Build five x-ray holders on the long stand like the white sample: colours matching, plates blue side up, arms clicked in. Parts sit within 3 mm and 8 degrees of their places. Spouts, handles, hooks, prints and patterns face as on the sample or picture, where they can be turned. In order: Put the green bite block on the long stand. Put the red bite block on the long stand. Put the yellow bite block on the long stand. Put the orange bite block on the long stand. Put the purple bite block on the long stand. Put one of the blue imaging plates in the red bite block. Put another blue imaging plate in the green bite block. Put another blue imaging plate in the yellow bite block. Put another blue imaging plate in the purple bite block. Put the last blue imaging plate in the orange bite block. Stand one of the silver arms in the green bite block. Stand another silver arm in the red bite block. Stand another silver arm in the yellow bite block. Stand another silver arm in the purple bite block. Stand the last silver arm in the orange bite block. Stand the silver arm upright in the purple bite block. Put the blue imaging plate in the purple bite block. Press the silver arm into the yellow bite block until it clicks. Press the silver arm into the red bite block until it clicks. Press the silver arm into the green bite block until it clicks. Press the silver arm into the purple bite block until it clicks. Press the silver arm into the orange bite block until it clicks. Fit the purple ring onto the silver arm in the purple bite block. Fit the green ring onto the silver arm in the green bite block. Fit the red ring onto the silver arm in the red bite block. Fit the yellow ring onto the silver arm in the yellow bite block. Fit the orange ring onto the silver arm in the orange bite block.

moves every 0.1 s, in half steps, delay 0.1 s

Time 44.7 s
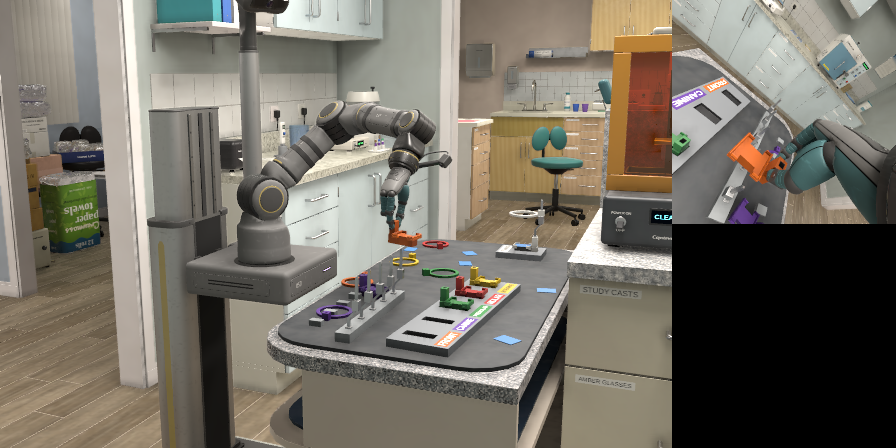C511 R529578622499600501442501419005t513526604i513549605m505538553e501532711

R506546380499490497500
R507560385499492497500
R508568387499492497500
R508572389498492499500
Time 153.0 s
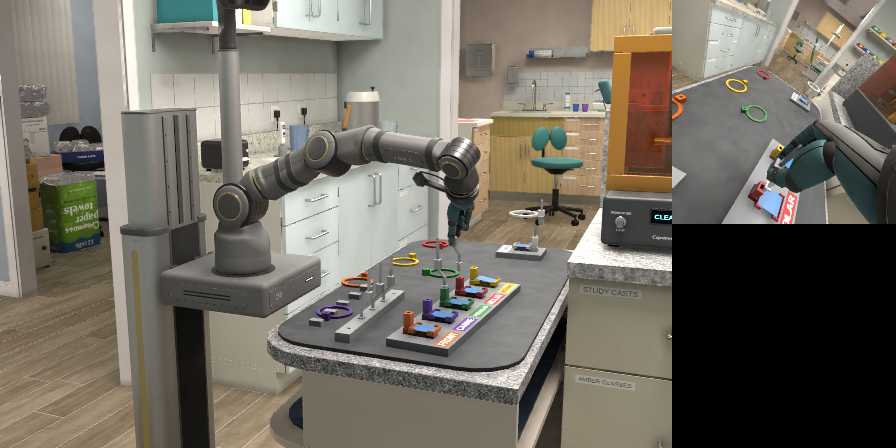C511 R561589633482598510549500587003t513527604i513548606m506538553e496546650

hold
hold
R499506502501500498500
R499512504499498496500
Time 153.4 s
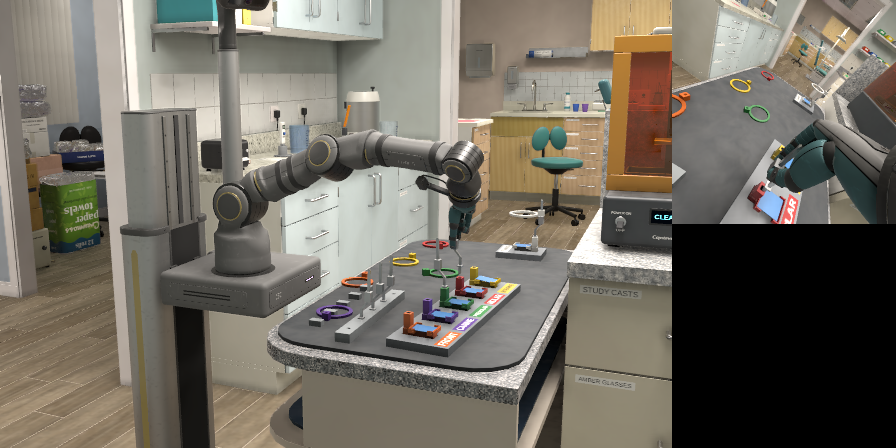C511 R561589634482598510548499588003t513527604i513548606m506538553e496546650

R498518506
R497518503
R500514500
hold
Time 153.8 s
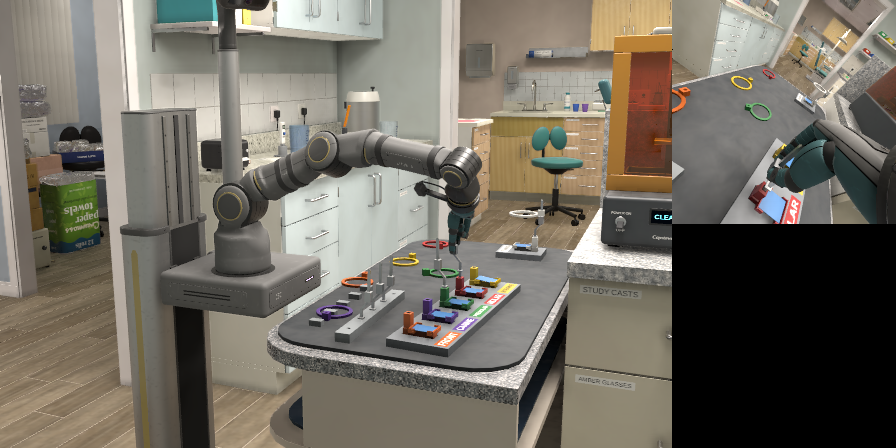C511 R561593634484598510547499588003t513527604i513548606m506538553e495544651

hold
hold
R498506499
R498512499
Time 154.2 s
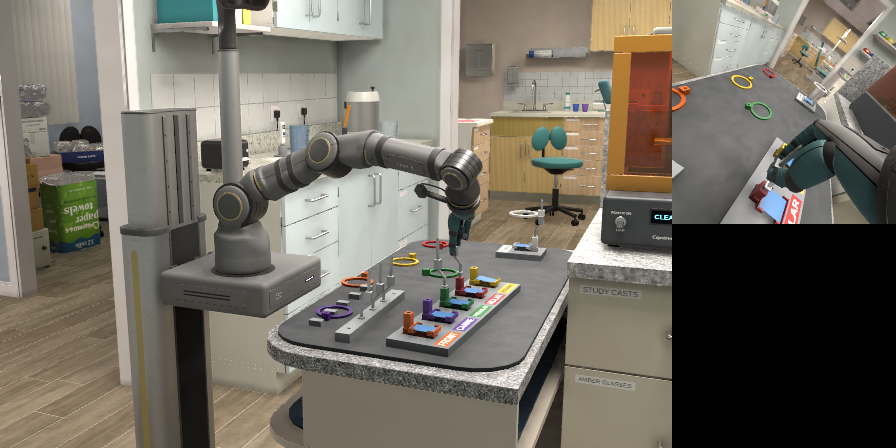C511 R561593634484598510547499588003t513527604i513548606m506538553e496545651

R498512499
R500506500
hold
hold
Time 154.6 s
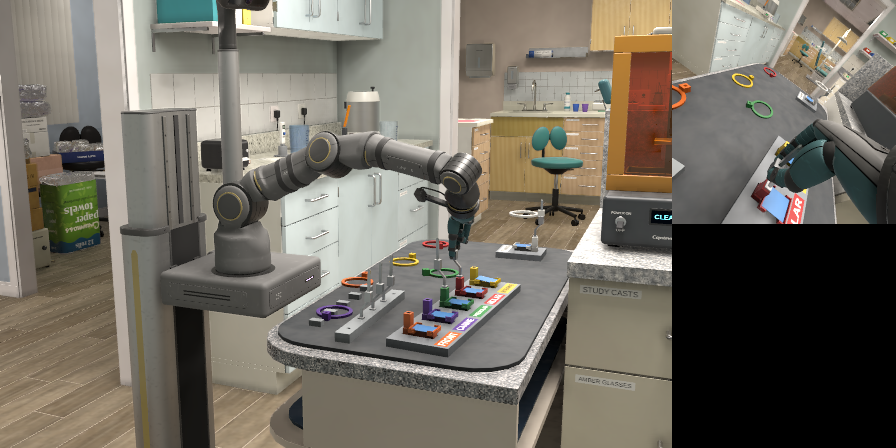C511 R561595634484598510547499588003t513527604i513548606m506538553e496545651

hold
Rt501509497i501492497
Rt500503499i500497499
Rt500499500i500501500
Rt500499500i500501500
Rt500498500i500502500
Rt500498500i500502500
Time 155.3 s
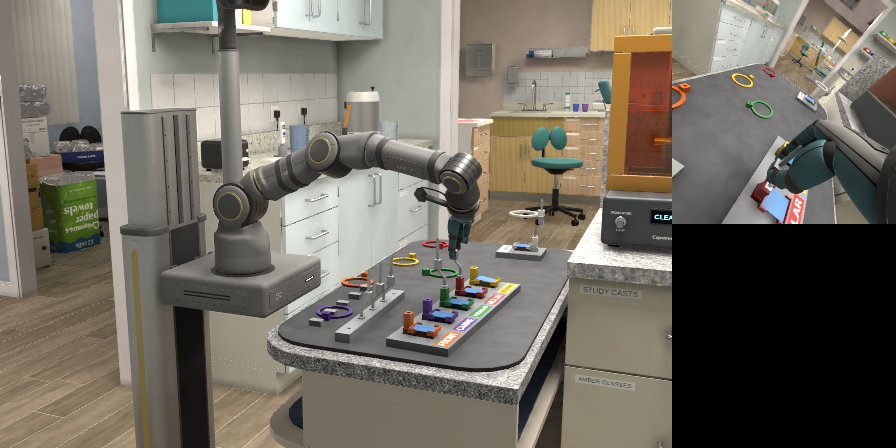C511 R561595634484598510547499588006t512525605i513550606m506538553e496545651

Rt500494500i499507500m500500501
Rt500493500i499509500m500501503
Rt500496500m500499506
Ri500504499m500499503
